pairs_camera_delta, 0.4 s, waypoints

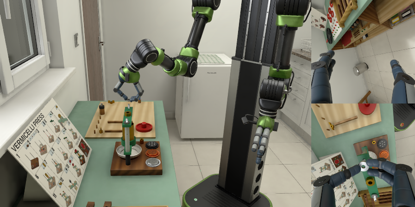R -118 -13 1191, -6 92 39, 99 11 -10, 11, tips 0 -13 129, 12 15 131, -12 15 131. L 359 179 953, -34 88 -33, 33 44 84, 126, tips 0 75 145, 12 -74 147, -12 -74 147. Base. Camera 683, 1 -93 -37

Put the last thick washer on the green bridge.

R: position x=-2 y=+9 z=-15 rotation rx=-0.3 ry=-1.8 rz=-1.0 grip=-11 thumb thumb_x=+0 thumb_y=+8 thumb_z=-5 index index_x=+0 index_y=-6 index_z=-3 middle middle_x=+0 middle_y=-6 middle_z=-3 | L: position x=+0 y=+0 z=+0 middle middle_x=+0 middle_y=-1 middle_z=+0 | base forward=+0 left=+0 turn_left=+0.0
